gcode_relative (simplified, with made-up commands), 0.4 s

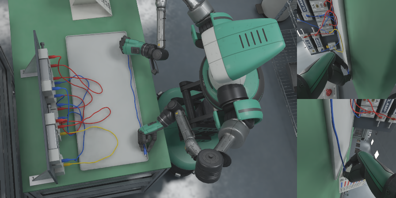R 453 -278 43, 10 -84 -53, 99 9 4, 0, tips 11 37 124, 16 58 125, 7 44 66, -10 42 59, -21 41 53. L 457 234 16, 25 81 -52, -96 28 -4, 5, tips 12 -29 124, 17 -53 125, 7 -45 63, -10 -42 56, -22 -42 51. Base. Camera 720 570 1592, -19 -33 -93, -97 20 13

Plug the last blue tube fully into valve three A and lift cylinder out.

T1 G91 G1 X8.7 Y6.1 Z6.3 A0.0 B0.0 C3.2 S0.0
T1 M100 (thumb) -1.0 0.3 -0.8
T1 M100 (index) 0.7 -0.5 -0.9
T2 G91 G1 X10.2 Y-2.5 Z7.7 A0.2 B0.1 C-2.4 S0.0
T2 M100 (index) 0.2 2.2 -0.9
T2 M100 (ring) 0.2 -1.0 0.1
